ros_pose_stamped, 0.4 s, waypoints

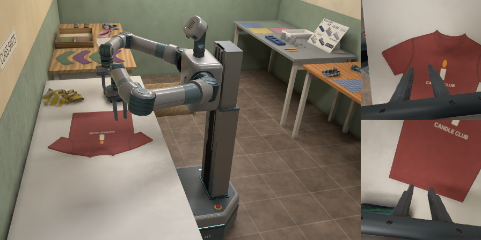R 548 -204 943, 1 0 -100, 99 15 1, 38. L 505 129 943, -1 0 -100, 98 22 -1, 38. Base. Camera 599 1710 1805, -23 -84 -49, -97 24 4
right_pose: {position: {x: 0.5481, y: -0.2038, z: 0.9433}, orientation: {x: 0.651, y: 0.759, z: 0.001, w: 0.003}}
right_gripper: {position: 0.0376}
left_pose: {position: {x: 0.5048, y: 0.1288, z: 0.9433}, orientation: {x: -0.624, y: -0.781, z: 0.004, w: 0.001}}
left_gripper: {position: 0.0376}
base: {forward: 0.0000, left: 0.0000, turn_left: 0.000}

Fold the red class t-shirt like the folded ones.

right_pose: {position: {x: 0.5021, y: -0.2347, z: 0.8649}, orientation: {x: 0.724, y: 0.690, z: 0.000, w: 0.001}}
left_pose: {position: {x: 0.5210, y: 0.1989, z: 0.8655}, orientation: {x: -0.724, y: -0.690, z: 0.001, w: 0.000}}
